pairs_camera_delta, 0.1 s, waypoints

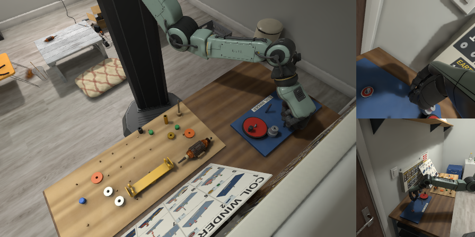R 404 6 704, 7 57 82, 55 66 -51, 6, tips 20 43 148, 31 68 150, 8 69 150, -13 52 67. Base. Camera 673, -5 -54 -84

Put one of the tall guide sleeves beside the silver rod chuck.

position x=+1 y=+4 z=+7 rotation rx=+0.1 ry=+0.4 rz=+0.8 grip=-6 thumb thumb_x=-1 thumb_y=+14 thumb_z=-5 index index_x=-2 index_y=-7 index_z=-3 middle middle_x=-1 middle_y=-8 middle_z=-4 ring ring_x=+0 ring_y=-1 ring_z=+0 | base forward=+0 left=+0 turn_left=+0.0
